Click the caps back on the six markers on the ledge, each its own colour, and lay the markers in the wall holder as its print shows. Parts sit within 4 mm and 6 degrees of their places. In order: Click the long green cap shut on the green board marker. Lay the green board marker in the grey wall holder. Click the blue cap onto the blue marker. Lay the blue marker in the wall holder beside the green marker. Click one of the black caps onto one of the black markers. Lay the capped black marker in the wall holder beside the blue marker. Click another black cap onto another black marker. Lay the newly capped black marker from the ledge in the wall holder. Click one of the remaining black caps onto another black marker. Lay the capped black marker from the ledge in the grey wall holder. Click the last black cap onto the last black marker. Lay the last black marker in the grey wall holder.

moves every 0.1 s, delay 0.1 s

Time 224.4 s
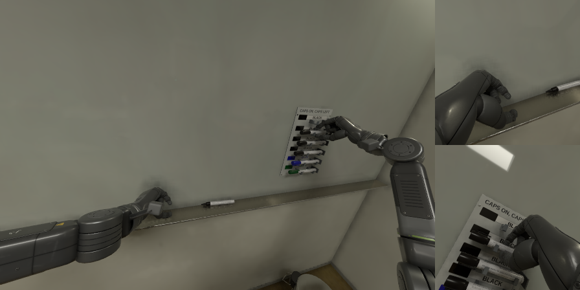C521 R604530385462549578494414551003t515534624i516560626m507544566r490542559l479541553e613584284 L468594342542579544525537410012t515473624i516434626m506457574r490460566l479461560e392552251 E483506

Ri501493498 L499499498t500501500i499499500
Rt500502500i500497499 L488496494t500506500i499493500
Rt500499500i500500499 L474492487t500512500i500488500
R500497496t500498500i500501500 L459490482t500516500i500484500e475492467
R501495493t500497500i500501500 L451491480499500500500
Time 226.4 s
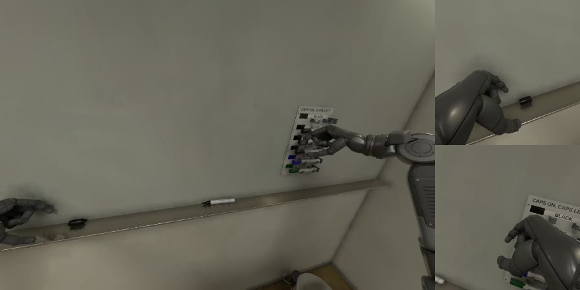C521 R582539360439569538480439577018t515524624i515570625m506544572r490541565l479539559e619584278 L389593319543580542526534409039t515491625i515416626m506457574r490460566l479461560e370555199 E483506

R469534495494500499500
R464538496494500498500
R460540497494500498500
R459541498494500498500
R460540499494500498500 L500499499
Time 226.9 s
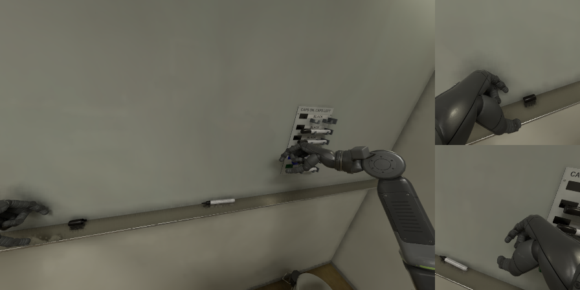C521 R564557358438574527476450584017t515524624i515570625m506544574r490541566l479539560e616592276 L386594319543580542526533409039t515491625i515416626m506457574r490460566l479461560e370556199 E483506

R460540499494500498500
R460540499494500499500
R460540500494500499500
R460540502494500498500
R461539503494500498500
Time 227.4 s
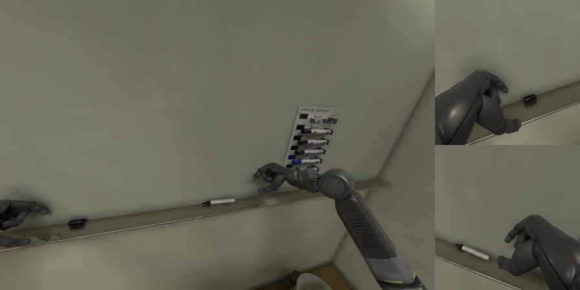C521 R543578358440578518475460588017t515524624i515570625m506544574r490541566l479539560e610601277 L386594319543580542525533409039t515491625i515416626m506457574r490460566l479461560e370556199 E483506

R467532504494500498500
R475525503495500499500
R487512502497500499500
R495504500
hold
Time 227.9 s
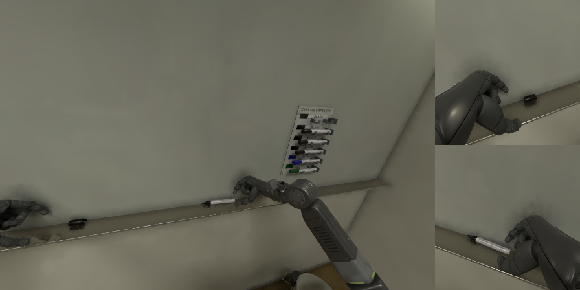C521 R528594359443581511474470592017t515524624i515570625m506544574r490541566l479539560e602607280 L386594319543580542525533409039t515491625i515416626m506457574r490460566l479461560e370556199 E483506

hold
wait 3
R502498500 L502499500
hold
hold
R501499499
